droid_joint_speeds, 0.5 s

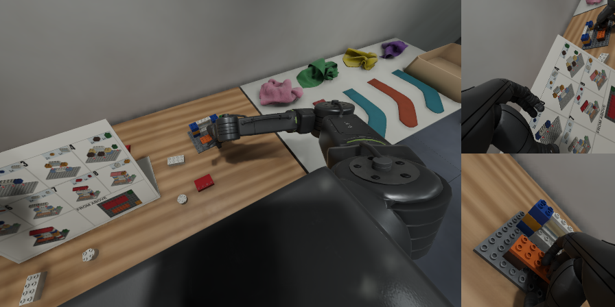R joints 53 48 -79 119 24 -73 72, 476 -134 28, 2 0 -100, 100 7 2, 24, tips 13 13 90, 14 64 89, 5 36 62, -8 34 55, -18 33 49. L joints 119 99 -91 118 107 -80 -11, 379 384 317, 0 0 -100, -83 56 -1, 44, tips 13 -11 104, 20 -67 105, 5 -68 106, -9 -34 55, -18 -33 50. Torso joints 667. Base. Camera 110 -29 561, 45 -23 -86, -45 -90 0

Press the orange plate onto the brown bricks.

[0.07, 0.03, 0.06, 0.09, 0.10, -0.10, -0.03, 0.68, 0.000, 0.000, 0.000, 0.000, 0.002, 0.004, 0.000, 0.000, 0.000, 0.000, 0.000, 0.000, 0.000, 0.000, 0.002, 0.00, 0.00, 0.00, 0.00, 0.00, 0.00, 0.00, 0.45, 0.000, 0.000, 0.000, 0.000, 0.000, 0.000, 0.000, 0.000, 0.000, 0.000, 0.000, 0.000, 0.000, 0.000, 0.000, -0.001, 0.000, 0.000, 0.000]
